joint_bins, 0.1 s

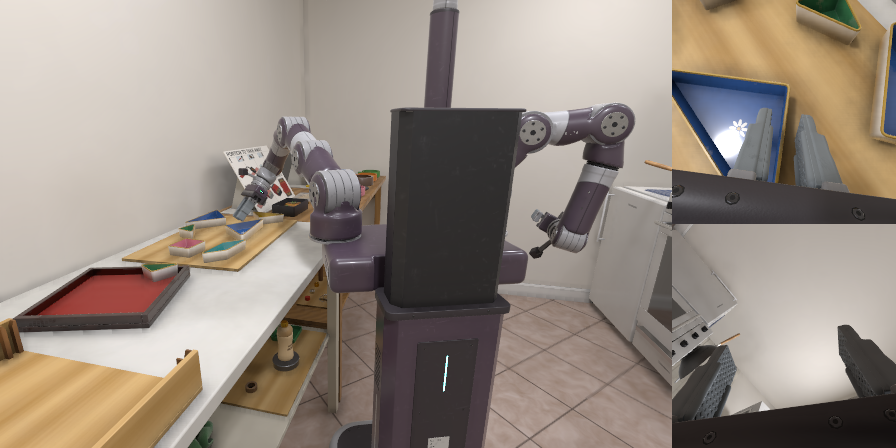R joints 107 28 43 122 -78 -88 13, 193 -496 88, 88 -47 -9, 46 77 44, 94. L joints 18 65 -10 70 138 -76 117, 480 478 63, -40 55 -74, 86 50 -10, 24. Torso joints 658. Base. Camera -769 286 382, 95 -12 -27, -12 -99 0

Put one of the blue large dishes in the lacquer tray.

128 128 128 128 128 128 128 255 129 128 129 129 127 131 129 65 128 128 128 128
